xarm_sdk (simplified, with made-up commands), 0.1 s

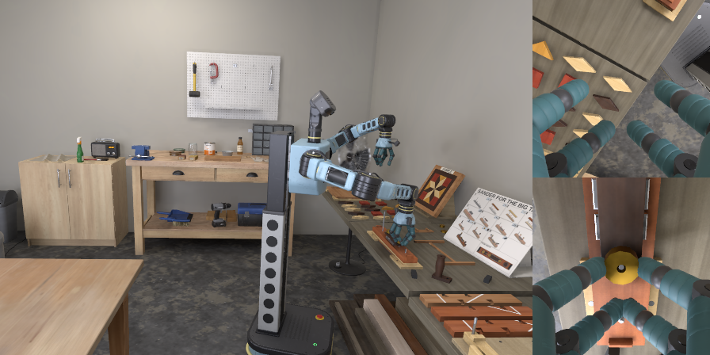R 477 -156 73, 0 -1 -100, 95 30 -1, 18, tips 19 -17 130, 19 17 131, -19 6 130, -19 -3 130. L 393 250 347, 0 -1 -100, -69 -73 0, 48, tips 19 32 131, 19 -32 131, -19 -13 131, -19 12 131. Base. Camera 236 -1767 660, -22 95 -21, 97 23 4
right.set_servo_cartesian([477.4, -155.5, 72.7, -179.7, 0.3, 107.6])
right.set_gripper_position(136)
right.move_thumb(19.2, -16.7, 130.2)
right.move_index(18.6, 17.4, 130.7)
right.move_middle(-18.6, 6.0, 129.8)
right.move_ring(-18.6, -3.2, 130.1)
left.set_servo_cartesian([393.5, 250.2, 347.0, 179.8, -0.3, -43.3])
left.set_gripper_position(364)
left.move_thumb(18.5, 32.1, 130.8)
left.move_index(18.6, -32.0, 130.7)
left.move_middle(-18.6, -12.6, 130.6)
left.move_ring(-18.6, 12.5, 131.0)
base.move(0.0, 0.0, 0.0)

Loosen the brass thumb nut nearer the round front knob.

right.set_servo_cartesian([481.4, -153.3, 73.2, -179.6, 0.3, 118.1])
right.set_gripper_position(22)
right.move_thumb(18.7, 10.8, 115.5)
right.move_index(18.6, -22.7, 104.0)
right.move_middle(-18.6, -29.5, 101.2)
right.move_ring(-18.6, 31.7, 99.7)
left.set_servo_cartesian([393.5, 250.2, 347.1, 179.8, -0.3, -43.3])
left.set_gripper_position(367)
left.move_thumb(18.5, 32.1, 130.6)
left.move_index(18.6, -32.2, 130.8)
left.move_middle(-18.6, -13.0, 130.6)
left.move_ring(-18.6, 13.2, 130.3)
base.move(0.0, 0.1, 0.0)
